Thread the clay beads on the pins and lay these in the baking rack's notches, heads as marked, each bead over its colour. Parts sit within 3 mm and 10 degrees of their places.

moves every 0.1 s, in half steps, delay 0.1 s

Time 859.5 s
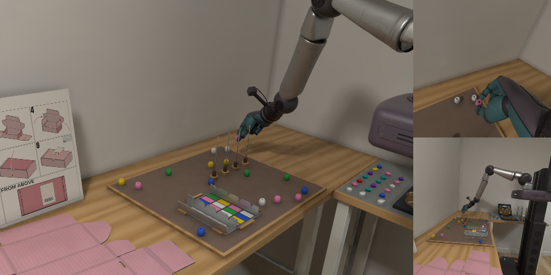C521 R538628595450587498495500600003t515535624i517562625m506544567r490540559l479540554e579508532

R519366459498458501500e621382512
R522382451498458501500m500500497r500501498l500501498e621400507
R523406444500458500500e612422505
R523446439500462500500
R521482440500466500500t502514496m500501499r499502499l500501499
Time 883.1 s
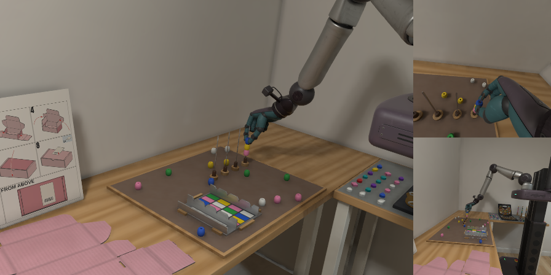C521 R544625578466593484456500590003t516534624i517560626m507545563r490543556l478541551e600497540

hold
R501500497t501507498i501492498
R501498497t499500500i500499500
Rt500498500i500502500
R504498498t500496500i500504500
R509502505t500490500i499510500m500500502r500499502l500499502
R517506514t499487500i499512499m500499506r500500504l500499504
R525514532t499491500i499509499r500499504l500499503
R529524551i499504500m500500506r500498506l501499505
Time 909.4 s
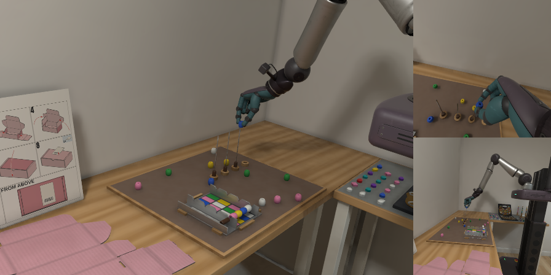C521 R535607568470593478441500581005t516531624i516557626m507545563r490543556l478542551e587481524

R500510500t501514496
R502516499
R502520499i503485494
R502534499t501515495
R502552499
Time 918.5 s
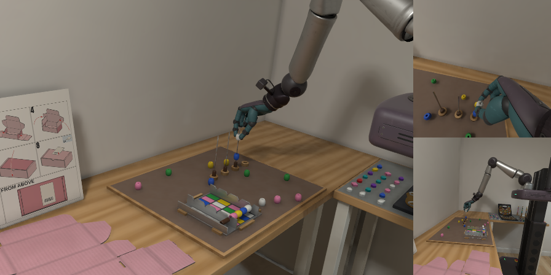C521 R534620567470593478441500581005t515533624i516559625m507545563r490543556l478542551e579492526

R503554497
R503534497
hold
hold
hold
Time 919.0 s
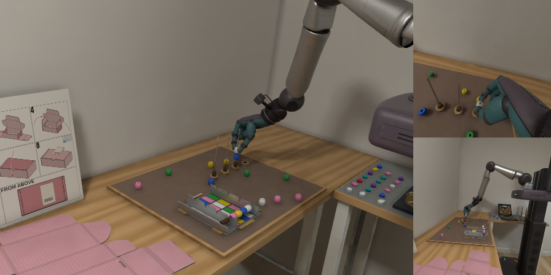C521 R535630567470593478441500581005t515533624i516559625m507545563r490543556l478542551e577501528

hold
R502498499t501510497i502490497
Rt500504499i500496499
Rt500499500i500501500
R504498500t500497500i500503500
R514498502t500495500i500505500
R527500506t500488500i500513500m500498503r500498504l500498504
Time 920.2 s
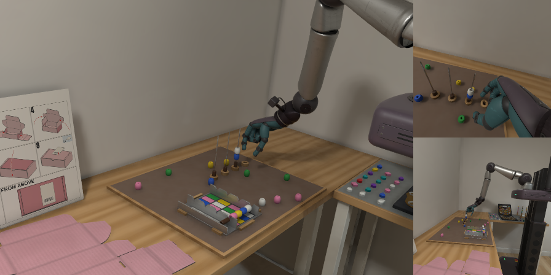C521 R548631568470593478441500581023t515520624i516574625m507543571r490541563l479539557e581501531

R626528448r500500502l500500502
R615532444i499500500
R605534446r500499501
R581528460r500499501
R557522470
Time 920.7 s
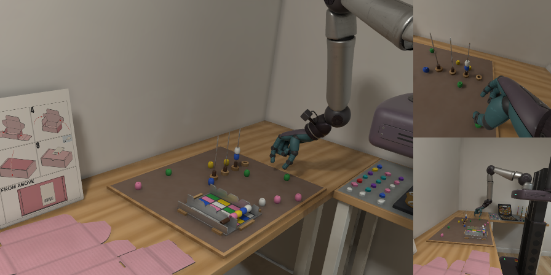C521 R570637558470593478441500581023t515520624i515574625m506543574r490541565l478539559e587505537

R534512483r500500501
R517506490
hold
hold
hold
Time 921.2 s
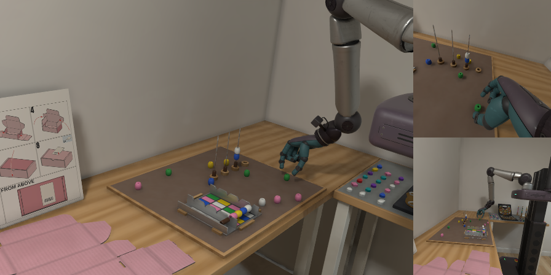C521 R576639556470593478441500581023t515520624i515574625m506543574r490540566l478539559e590508539

R502514499t500504500i500495500
R502528499
R502534499e494536505
R500528500t500503501i500495500
Ri500495500
R501508497t500503500i500495500
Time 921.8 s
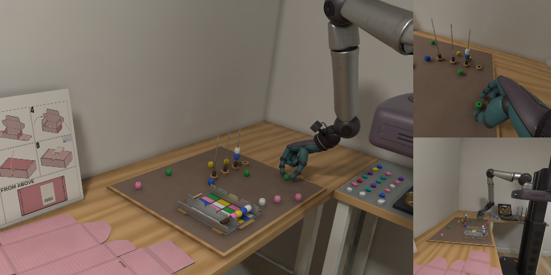C521 R576643556470593478441500581017t515524624i515569625m506543574r490540566l478539559e589512540

Rt500505500i500495500
Rt499505500i500495500
Ri500495500
Rt500504500i501495500
Rt500501500i500498500
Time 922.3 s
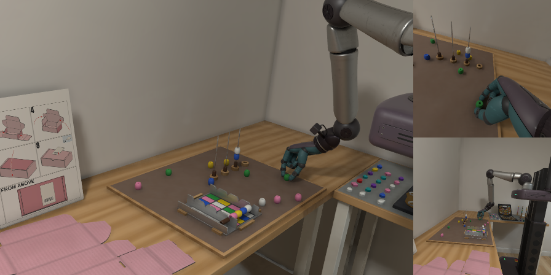C521 R576644556470593478441500581008t515530625i515562626m506543574r490540566l478539559e589514540

Rt501507498i501494498m500500499r500500499
Rt501513496i501489496m500500497r500500497l500500498
R500498500t501517494i502485494l501500497
R500492500t501515495m500500497r500500497
R498478501t501515495i502485494m500500497r500500497l501501498
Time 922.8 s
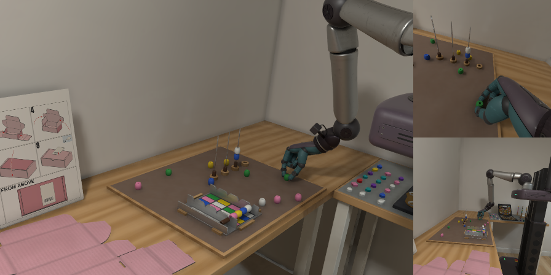C521 R576644556470593478441500581004t515532624i516560625m506544572r490540564l478539558e589514540

R492460501i503485495m500500497r500500497l501501498
R478434505m500500497r500500497l500500498
R465410509m500500497r500500497l500500498
R447394513
R437386515m500500497r500501497l500501498
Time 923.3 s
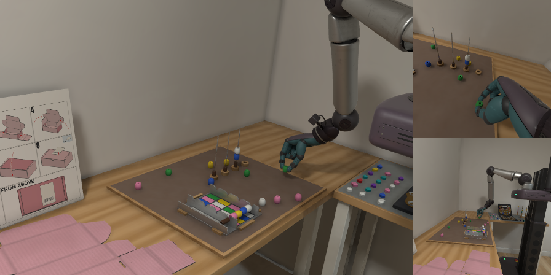C521 R573636557470593478441500581004t515533624i517559625m506544568r490540560l479540554e588505537

R429386518e488392439
R424386521t502515496m500500497l500501498
R420390522
R412398524m500501498r499501499l500501499
R403414528
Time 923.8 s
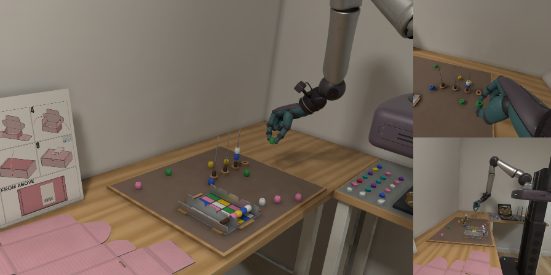C521 R559614561470593478441500581004t515533624i517559625m506544564r491541557l478541552e587484526

R395436529
R399468530
R412498524
R437518517
R465526509t503515495r500501499
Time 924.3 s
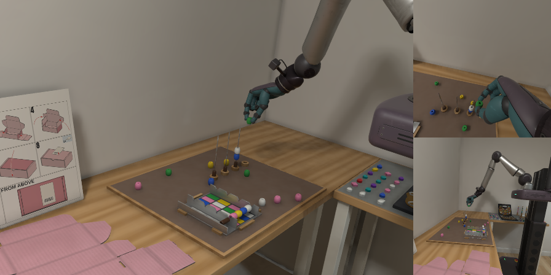C521 R540603566470593478441500581004t515533624i517559625m506545563r490542556l478542551e585477520

R484520503
R496512500
hold
hold
hold
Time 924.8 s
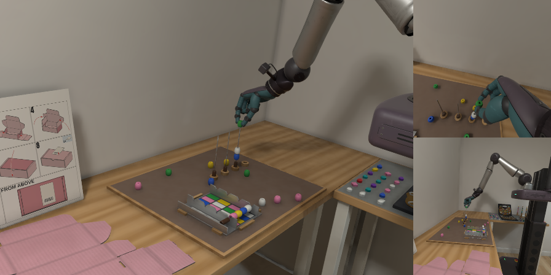C521 R535607567470593478441500581004t516533624i517559625m506545563r490543556l478542551e582481521

R503500501
R503502501
R504506500
R504510498
R502514499
R502520499e484520503
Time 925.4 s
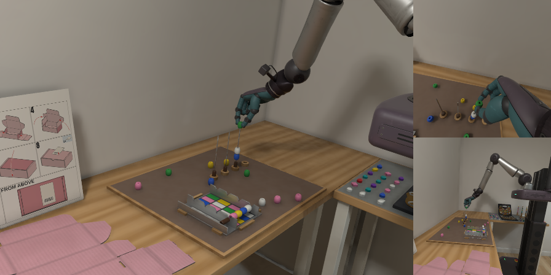C521 R535608568470593478441500581004t516533624i517559625m506545563r490543556l478542551e582482522

R502532499
R502546499
R501564497
R501576497
R503572497
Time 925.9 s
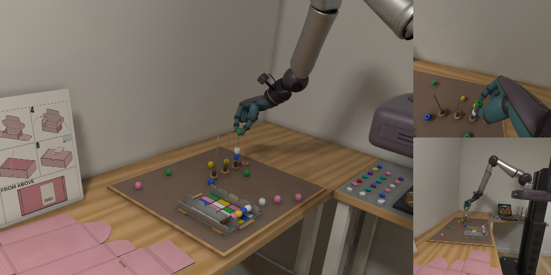C521 R535616568470593478441500581004t517533624i517559625m506545563r490543556l478542551e579488523

R503558497
R503538497
hold
hold
hold
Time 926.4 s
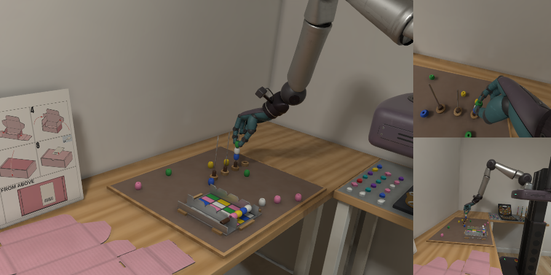C521 R535624568470593478441500581004t517533624i517559625m506545563r490543556l478542551e576496526

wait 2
R502498499t500507498i500492498
Rt500499500i500499500
Rt500498500i500502500
R504498498t500496500i500504500
R514500502t500490500i500511500m500500502r500499502l500499501
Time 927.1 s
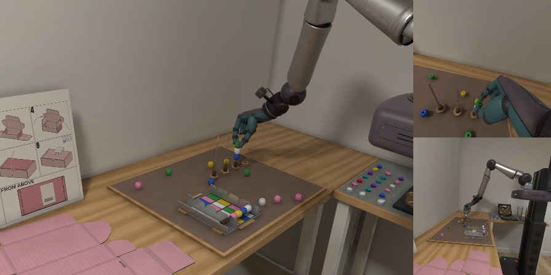C521 R535625568470593478441500581007t517531624i517560626m506545563r490543556l478542551e576497526

R527504506500498500500t499488500i499513500m500497504r500498506l501498505
R554510504500496500500t498492500i499509500m500499509r500499504l500499503
R579518495500492500500m500499507r500499503l501498506
R599524471500488500500m500501506r500499505
R605526445500482500500m500500504e523516523
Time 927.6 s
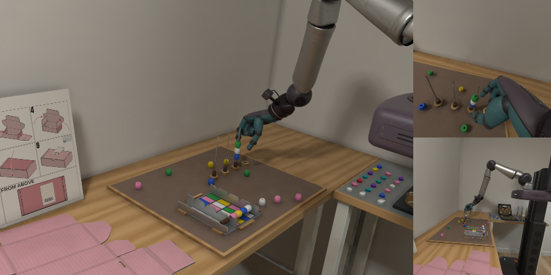C521 R542626568470593477439500580023t516520624i516573626m506543570r490541560l478540555e579497529

R599526418500480500500r500500504l500500502e514516516
R591524400500478500500
R586524389500478500500
R581524383498476501500r500500501
R579526382498476501500
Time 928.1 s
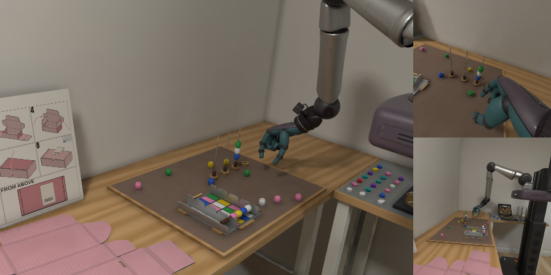C521 R561631553474593474430500571023t515520624i516573626m506543574r490540565l478539559e582500532

R574526382498476501500
R567528385500478500500e497548512
R557526396500482500500
R542522418500486500500
R529516443500490500500
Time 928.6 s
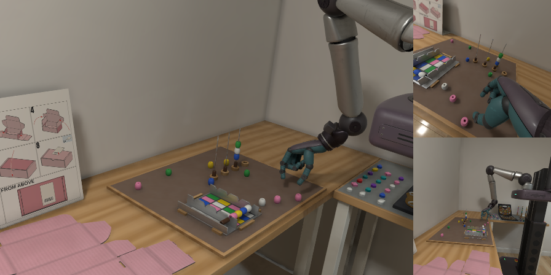C521 R575637530478593470420500559023t515520624i516573626m506543574r490540566l478539559e583508535

R518510466
hold
hold
hold
hold
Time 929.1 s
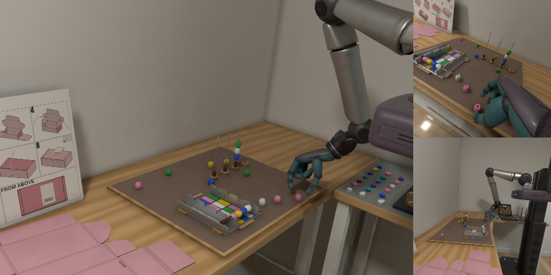C521 R579639523479593469417500556023t515520624i516573626m506543574r490540566l478539559e583512536

R502514499t500505500i500494500
R502528499
R501532497t500505500i500494500
R501528497t500504500i500494500
R500518500t500504500i500494500
Rt500504500i500494500
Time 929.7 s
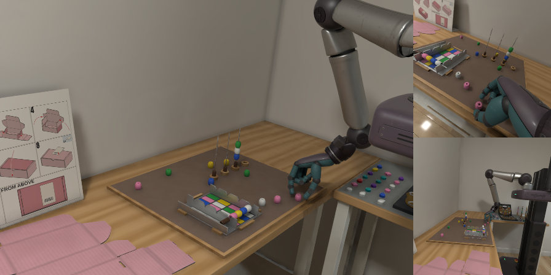C521 R579643523479593469417500556014t515526624i516567626m506543574r490540566l478539559e583516537

Rt500504500i500493500
R502500499t499504500i500493500
Rt500504500i501493500
Rt500504499i501494498
Rt501510497i502489496m500500498r500500498l501500498
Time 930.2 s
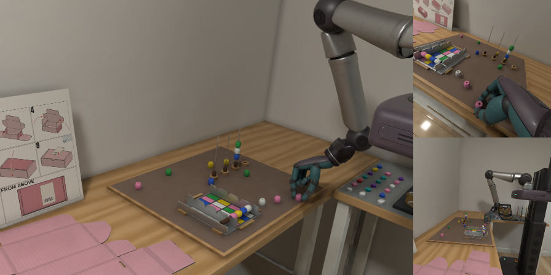C521 R579644523479593469417500556007t515529625i516559627m506543574r490540566l478539559e583517537

R501498497t502516495i503485493m500500497r500500497
R500492500t502517495i502485494m500500497l501500497
R497478503500498500500t502518495i502484494m500500497r500500497
R490460511500496500500m500500497r500500497l501500498
R476436524500490500500m500500497l500500498
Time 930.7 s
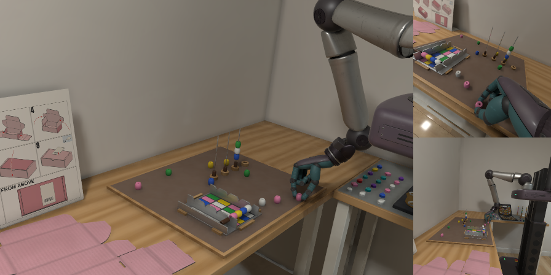C521 R578643523479593469417500556005t515530624i516557625m506543571r490540563l479539556e583516537

R461416539498484501500m500500497r500500497l500500498e486404464
R446404555500480500500
R435400566500476500500m500500497r500501497l500501498
R429400571500474500500
R427400576500472500500m500500497r500501498l500501498
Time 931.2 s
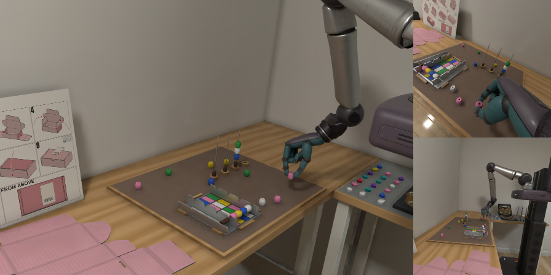C521 R570628531482593467412500547004t515531624i516557626m506543567r490540559l479539554e581499530

R424404580500472500500
R420408582500472500500
R417416585500472500500m500501498r499501499l500501499
R414424587500472500500
R411438590500472500500
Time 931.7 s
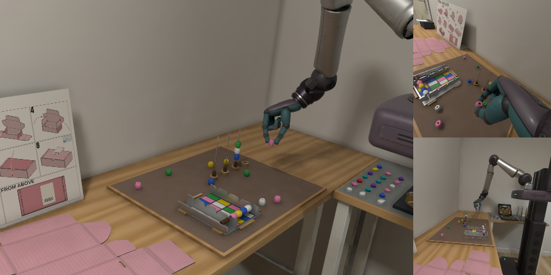C521 R555610547489593464404500529004t515531624i516557626m506544564r490541557l478541552e579486522

R411454590500472500500r500502499
R418482580500474500500
R430506569500478500500
R451524548501484502500
R471530528
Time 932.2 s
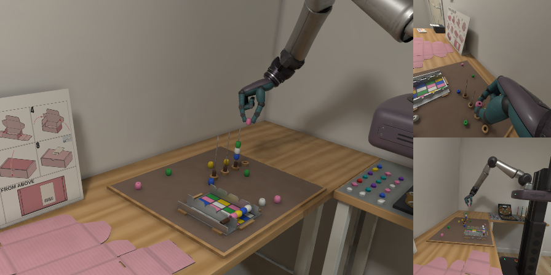C521 R538603564496592462401500511005t515531624i516557626m506545563r490543556l478541551e575493523

R488524512
hold
hold
hold
hold
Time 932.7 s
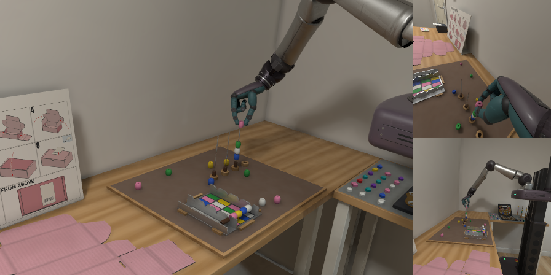C521 R534607567497593462400500507005t515531624i516557626m506545563r490543556l478541551e574499526

R500500500
R499500503
R499506503
R500510500
R502516499
R502520499
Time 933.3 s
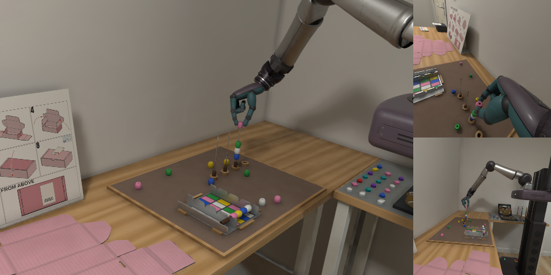C521 R534608568497593462400499507005t515531624i516557626m506545563r490543556l478541551e574501526

R504534498
R504550498
R504558498
R501554497
R501540497
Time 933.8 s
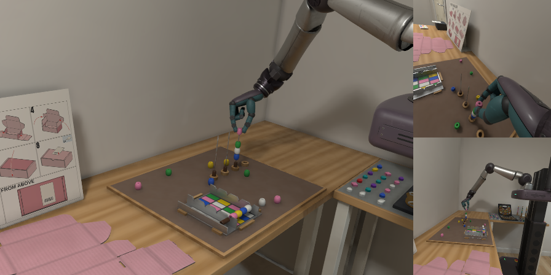C521 R534614568497593462400499507005t516531624i516557626m506545563r490543556l478541551e574506528

hold
hold
R504504498
hold
hold
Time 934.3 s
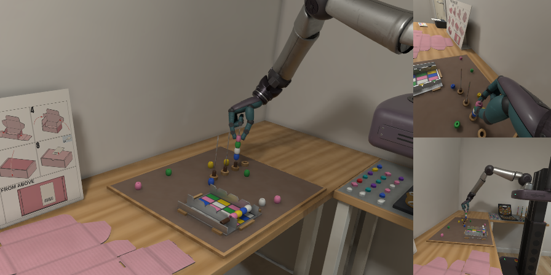C521 R534619568497593462400499507005t516531624i516557626m506545563r490543556l478541551e574509529

R504500498t500508498i501492498
R502498499t501500500i500499500
Rt500498500i500502500
Rt500496500i500504500
Rt499490500i499513499m500500502r500499502l500499501
R503496497502498499500t499489500i499515499m500497504r500500504l501497503
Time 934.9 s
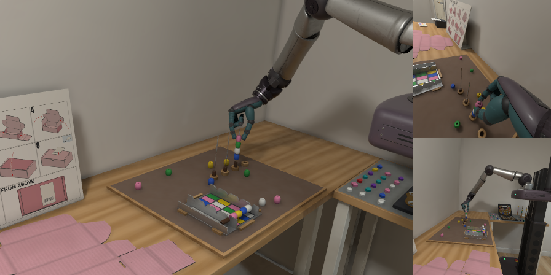C521 R534619568497593462400499507009t516529625i516560626m506545563r490543556l478541551e574509529

R503492497508496499500t500495499i500509499m500499507r500497505l501498505
R504488494515492500500i500503500m500500506r500498507l500499503
R505482491526488499500t500502500i500499500m500500506l500500502
R508480488535484500500m500500505r500500504l500501503
R509478485542480501500m500500502r500500502
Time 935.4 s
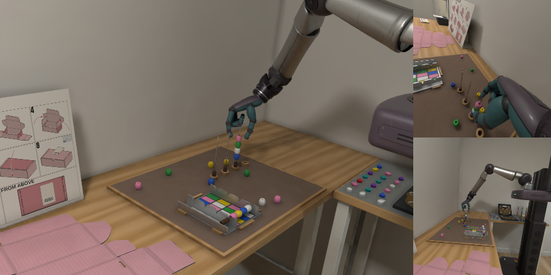C521 R534618568498595469400500504021t515521624i515572625m506543570r490540564l478539555e573506527

R509482485547478501500t500501500m500501502l500501503
R509484485547478501500r500500501l500500502
R510488487545478504500
R510490487546478506500
R511492486546478506500l501499500
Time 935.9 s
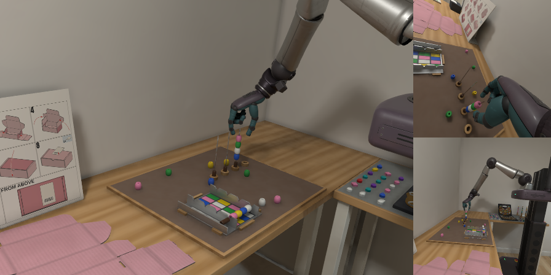C521 R536615566500600498401500489021t515522624i515572625m506543574r490540566l478540559e571494520

R511492486545478508500
R511496484545478508500
R511498486544478511500
R510500487545478513500
R510502489545478513500e490502493
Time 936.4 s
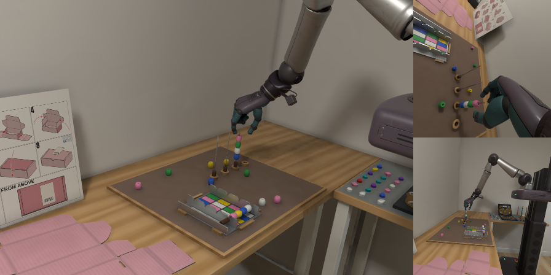C521 R537614565492596528403499475020t515522624i515572625m506544574r490540566l479539559e573488517

R510504489546478515500e484512494
R510508487544478515500e481522496
R510512489543478518500
R509516490544478520500
R507520490544478520500
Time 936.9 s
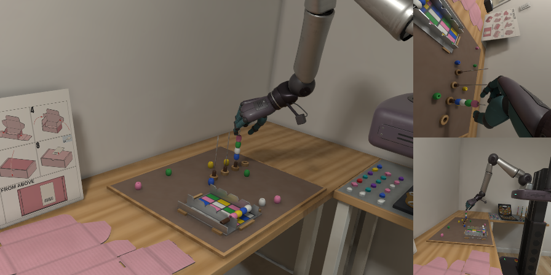C521 R538614563477582553408499460020t515522624i515572625m506544574r490540566l479539559e570489516

R502526495543478522500
R501534497541480523500
R499542503541480523500
R497546508539482524500
R497542508534484522500
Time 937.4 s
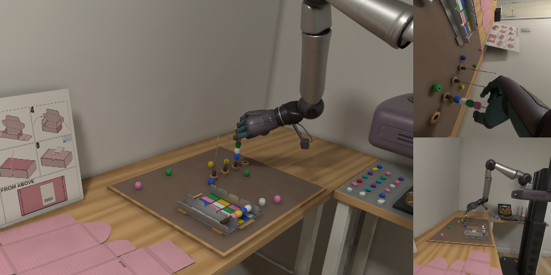C521 R537619563457560568415500447020t515522624i515572625m506544574r490540566l479539559e567503520

R497534508525488517500
R499522503
R501510502507496506500
hold
hold
